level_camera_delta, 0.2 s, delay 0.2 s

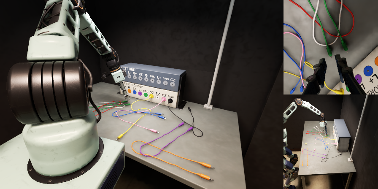R -89 376 859, 33 94 10, -30 1 95, 26. Base. Camera 444, 1 39 92, 100 -3 0

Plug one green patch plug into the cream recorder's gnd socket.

R499540499500501500500 B500500500
